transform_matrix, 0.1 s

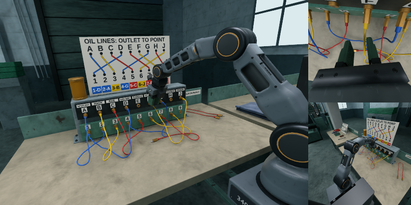R 229 -575 195, 11 -41 -90, -97 -25 0, 31. Base. Camera 550 179 452, -38 -88 -30, -91 41 -5
matrix: 0.222 -0.969 0.107 0.229 -0.876 -0.246 -0.415 -0.575 0.429 -0.002 -0.904 0.195; gripper: 0.031
base: 0.000 0.000 0.000

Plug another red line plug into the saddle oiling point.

matrix: 0.464 -0.857 0.226 0.239 -0.776 -0.516 -0.364 -0.535 0.428 -0.006 -0.904 0.184
base: 0.000 0.000 -0.001
